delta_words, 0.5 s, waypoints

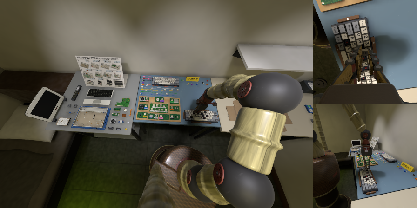R 351 846 361, 0 100 0, 22 0 98, 15. Base. Camera 919, 0 89 45, 100 0 0

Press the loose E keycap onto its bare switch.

R left 8 down 13 near 9 ccw 9 close 5 B500500500
